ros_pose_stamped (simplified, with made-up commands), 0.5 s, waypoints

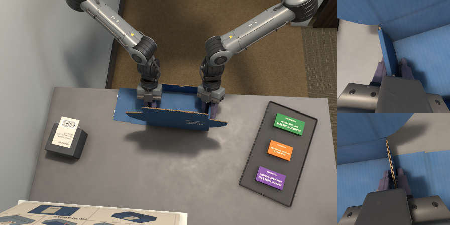R 640 -86 820, 55 3 -83, 7 -100 1, 18. L 621 154 832, 58 6 -81, -34 -89 -31, 28. Base. Camera 1014 114 1903, -33 -11 -94, -16 99 -6
right_pose: {position: {x: 0.6398, y: -0.0859, z: 0.8204}, orientation: {x: -0.956, y: -0.034, z: -0.290, w: 0.006}}
right_gripper: {position: 0.0180}
left_pose: {position: {x: 0.6206, y: 0.1540, z: 0.8324}, orientation: {x: -0.927, y: 0.216, z: -0.288, w: 0.099}}
left_gripper: {position: 0.0281}
base: {forward: 0.0000, left: 0.0000, turn_left: 0.000}

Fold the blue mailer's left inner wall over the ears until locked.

right_pose: {position: {x: 0.6367, y: -0.0859, z: 0.8074}, orientation: {x: -0.957, y: -0.035, z: -0.288, w: 0.007}}
left_pose: {position: {x: 0.6188, y: 0.1560, z: 0.8276}, orientation: {x: -0.922, y: 0.224, z: -0.294, w: 0.115}}
left_gripper: {position: 0.0421}
base: {forward: 0.0001, left: 0.0000, turn_left: 0.000}
